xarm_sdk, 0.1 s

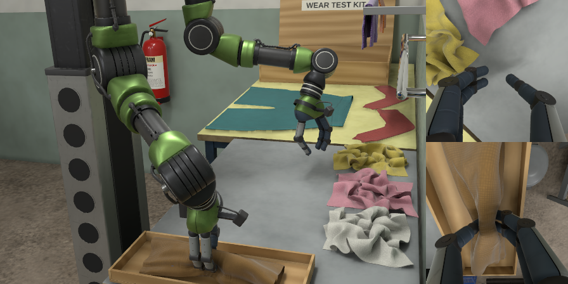R 313 -373 843, 0 1 -100, 3 -100 -1, 5, tips 0 -25 144, 12 -2 146, -12 -4 145. L 431 217 877, 14 0 -99, -65 -76 -9, 29, tips 0 24 146, 12 -22 146, -12 -22 147. Base. Camera 628 -1185 1405, -32 89 -34, 95 32 -5
right.set_servo_cartesian([313.4, -373.2, 843.2, -179.4, 0.0, 1.8])
right.set_gripper_position(36)
right.move_thumb(0.0, -25.3, 144.2)
right.move_index(11.5, -2.0, 145.7)
right.move_middle(-11.5, -3.6, 145.2)
left.set_servo_cartesian([431.3, 217.3, 877.3, -174.5, -5.9, -41.0])
left.set_gripper_position(194)
left.move_thumb(0.0, 23.7, 145.6)
left.move_index(11.5, -22.3, 146.4)
left.move_middle(-11.5, -22.2, 146.5)
base.move(0.0, 0.0, 0.0)

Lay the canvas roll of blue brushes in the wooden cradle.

right.set_servo_cartesian([313.3, -373.3, 842.2, -179.8, 0.1, 1.8])
right.set_gripper_position(72)
right.move_thumb(0.0, -28.3, 144.6)
right.move_index(11.5, 8.4, 146.7)
right.move_middle(-11.5, 7.4, 146.7)
left.set_servo_cartesian([431.4, 217.1, 877.3, -174.5, -5.9, -40.9])
left.set_gripper_position(198)
left.move_index(11.5, -23.2, 146.6)
left.move_middle(-11.5, -22.5, 146.6)
base.move(0.2, 0.0, 0.0)
